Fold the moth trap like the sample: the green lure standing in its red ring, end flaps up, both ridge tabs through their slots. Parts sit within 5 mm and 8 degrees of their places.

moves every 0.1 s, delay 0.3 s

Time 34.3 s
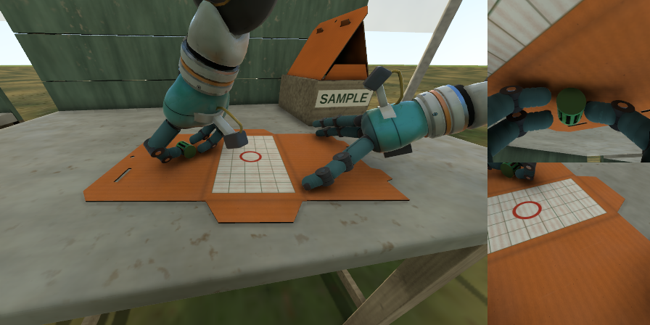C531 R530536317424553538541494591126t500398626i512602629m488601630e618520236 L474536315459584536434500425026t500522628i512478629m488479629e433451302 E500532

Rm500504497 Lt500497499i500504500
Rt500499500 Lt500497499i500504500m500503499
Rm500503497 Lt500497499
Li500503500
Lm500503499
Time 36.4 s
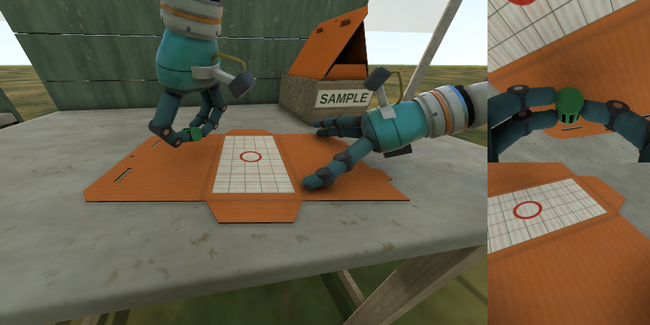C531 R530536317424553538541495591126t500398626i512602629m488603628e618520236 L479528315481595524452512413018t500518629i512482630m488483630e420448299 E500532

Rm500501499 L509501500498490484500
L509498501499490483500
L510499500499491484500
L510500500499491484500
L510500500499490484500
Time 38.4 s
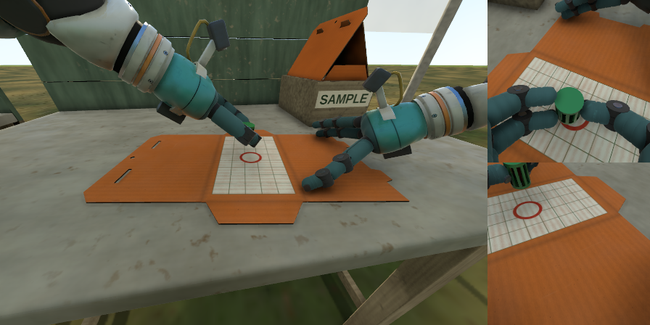C531 R530536317424553538541495591126t500398626i512602629m488602629e618520236 L502526315569562538545505411018t500518629i512482630m488483630e389481281 E500532

L501505500
hold
hold
L499504500
L499508499
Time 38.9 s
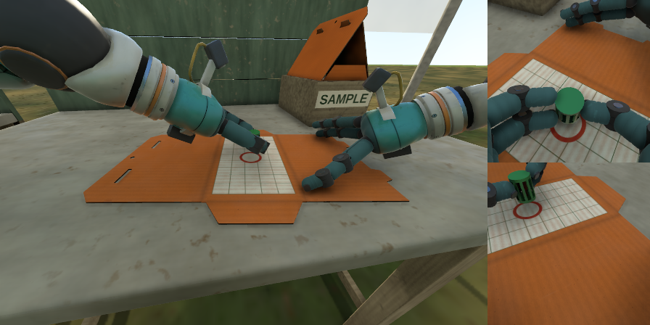C531 R530536317424553538541495591126t500398626i512602629m488602629e618520236 L505529315572554542551500414018t500518629i512482630m488483630e389491278 E500532

L499511499
L499511499
L500509499
L500506500
hold
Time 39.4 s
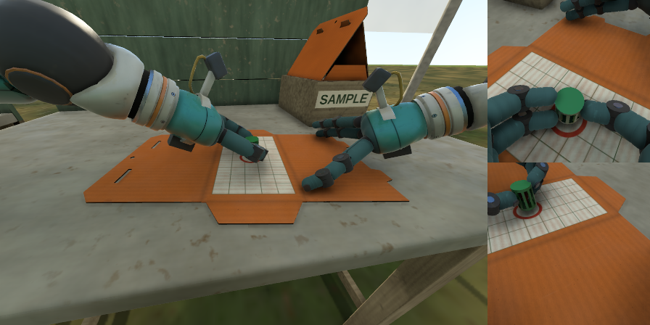C531 R530536317424553538541495591126t500398626i512602629m488602629e618520236 L504533315572555543551500414018t500518629i512482630m488483630e389493276 E500532

Lt500496499i500504499m500503500
hold
Lt500495498i500504498
L500500500500500500500
hold
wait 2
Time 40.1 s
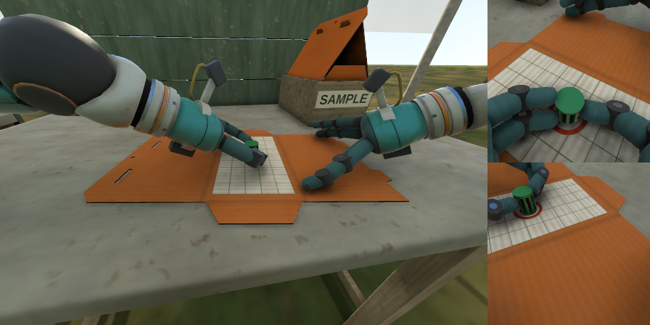C531 R530536317424553538541495591126t500399626i512602629m488602629e618520236 L504534315572554543550501414018t500518629i512482630m488483630e389495276 E500532

Lt500496498
Rt500499500 Lt500498499i500502499m500501499
Lt500501500i500499500m500499500
Rm500503498 Lt500502500i500498500m500498500
Lt500503500i500497500m500496500
Lt500504500i500496500m500495500
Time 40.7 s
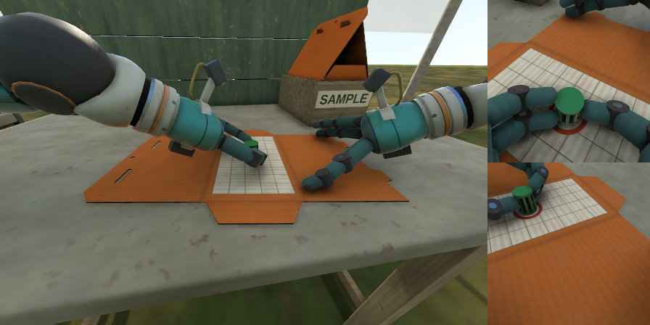C531 R530536317424553538541495591126t500398626i512602629m488602629e618520236 L504534315572554543550501414019t500518629i512482630m488483630e389495276 E500532

Rt500500499m500499500 Lt500506500i500495500m500492500
Lm500492501
Rm500498500 Li500497500m500492501
Rm500499500
Lt500502500i500498500m500495501
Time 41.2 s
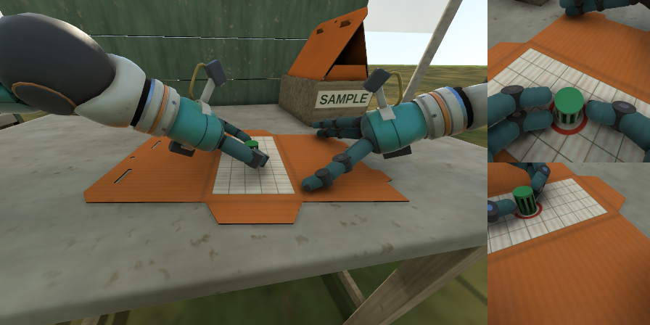C531 R530536316424553537541495591126t500398626i512602629m488605627e618520236 L504534315572554543550501414030t500524629i512477630m488477630e389495276 E500532

L500498501t500504501i500496501m500494501
Rm500503498 L500495500499500500500m500494501
Rm500503497 L500488501i500497500m500498500
L500481502499501502500t500495500i500503500m500502500
R500501500m500502498 L501482506498503505500t500493500i500505500m500511500
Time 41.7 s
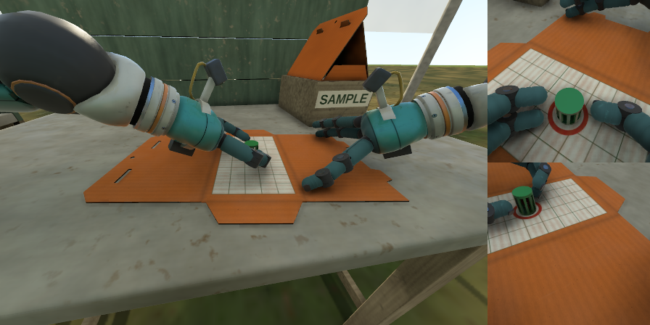C531 R530536317424553538541494591126t500398626i512602629m488601630e618520236 L504533315572554543551501414040t500529629i512473631m488469631e389495276 E500532

R500502500 L502487511497505509500t500495500i500505500m500511500
R500503500 L502493515496506512500i500505500m500505500
R500504500 L502496518495508515500t500499500m500504500
R500506500 L503498519494509516500m500502500
R500507500 L503498519494509517500t500502500m500501500
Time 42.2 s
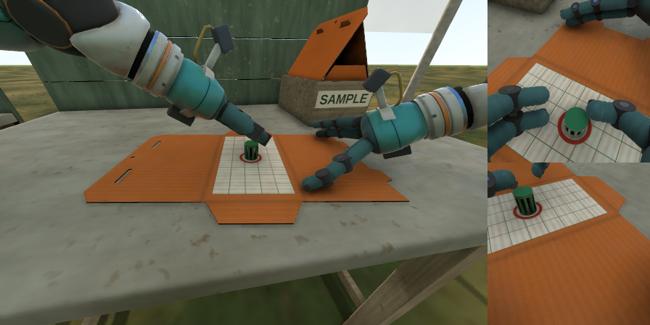C531 R530536316424553538541495591126t500398626i512602629m488602629e618520236 L505526318569563537546502411030t500524630i512476631m488477631e391483282 E500532

R500508500 L503499519493509517500t500498499i500503499m500504499
R500509500 L503499519493509516500t500500499i500501500m500501500
R500510500t500499500m500502498 L503499519494508516500t500498500i500499500
R500511499 L503499520494508517500i500499500m500499500
L504498520494509517500
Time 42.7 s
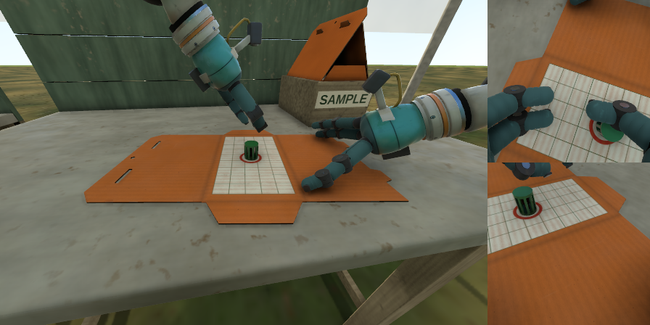C531 R530536317423552537541495591126t500398625i512602629m488602628e618521236 L506525328551584519530503405026t500523629i512480630m488480630e404465294 E500532

L504498520494509516500
L504499520495508516500
L504499520495508516500
Rt500501500 L504501519495508515500
L503504518495507514500
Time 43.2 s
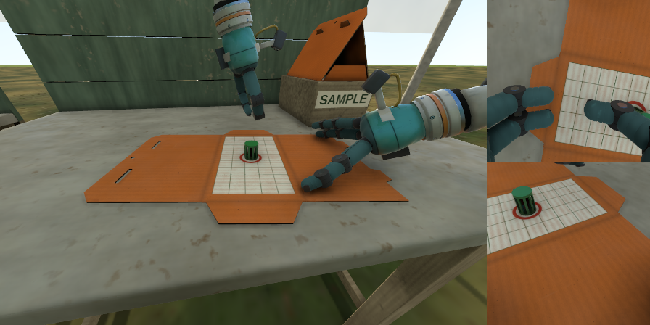C531 R530536317423552538541495591126t500397625i512602629m488602628e618521236 L507525338525597502513498401026t500522630i512479630m488479631e425460301 E500532

L502511514497505510500
L501518510499503506500
L500519507
L500515504500500501500
Rm500501499 L500508503
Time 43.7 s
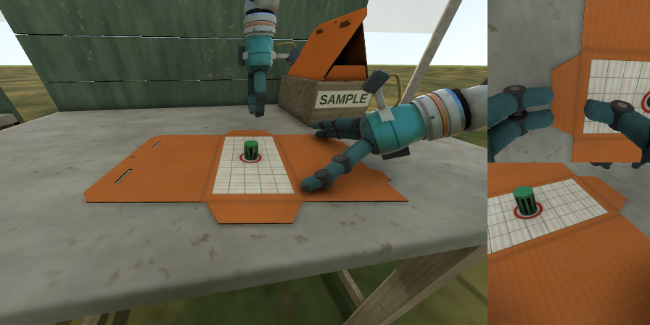C531 R529536317423552537541495591126t500398625i512602629m488603628e618521236 L508528346502600491501491400026t500522630i512479630m488479631e451460302 E500532

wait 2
Rm500500499
hold
Rm500500499
Rm500501499
Rm500501499 L501501502
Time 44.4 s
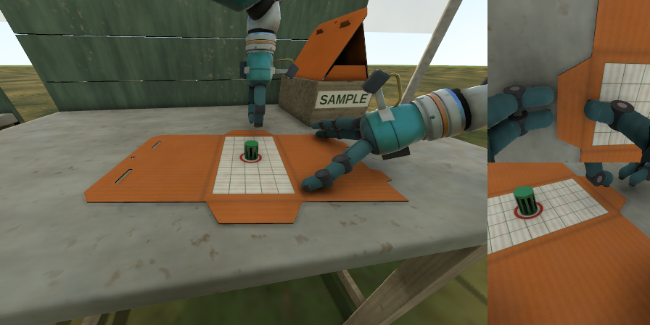C531 R529536317423552537541495591126t500398625i512602629m488603628e618521236 L508533347500600491501491400026t500522630i512479630m488479631e455464302 E500532

hold
hold
R501511500 L500509501
R501512500t500500501 L500516501
Rm500499500 L500515500
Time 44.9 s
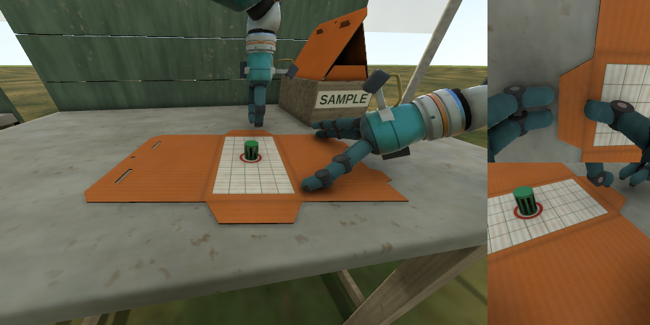C531 R529536317423552537541495591126t500398625i512602629m488603628e618521236 L508534348500600491501491400026t500522630i512479630m488479631e456464301 E500532

Rt500501501 L500510499
L500507497
L500507495i500499501m500499501
Rm500501499 L500507494i500499502
Rt500502501 L500507494t500501501m500499502
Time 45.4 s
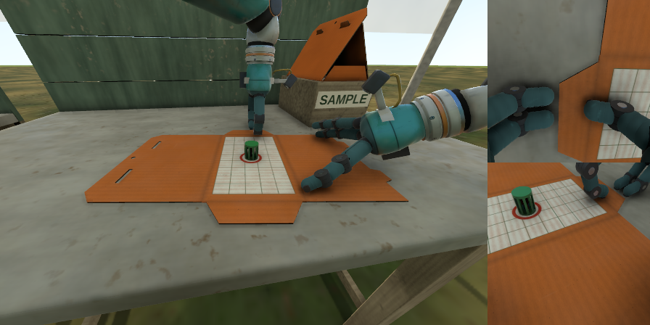C531 R530536317424552538542495591126t500397625i512602629m488602629e618521236 L508538348500600492501492400025t500522629i512479629m488479630e456467301 E500532

L500507494
Rt500502501 L500507493t500502501
Li500500503m500500502
L500506496
L500505496
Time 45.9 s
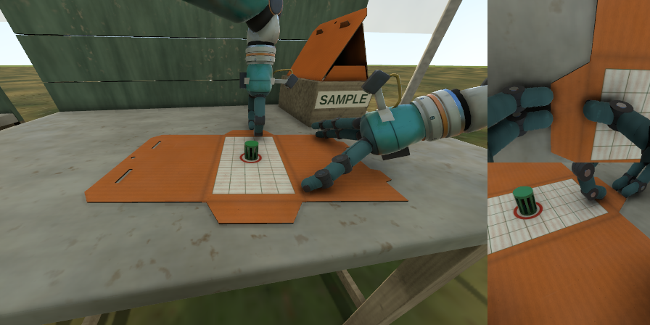C531 R530536317423552537541495591126t500398625i512602629m488603628e618521236 L508538346500600493501493400026t500521629i512478630m488478630e454466302 E500532

L500505496i500502502m500502501
L500504497t500499500m500503501
L500504497i500504501
Rt500501501m500499500 L500503497m500504500
L500502497i500505500m500505499
Rm500499501 L500502497
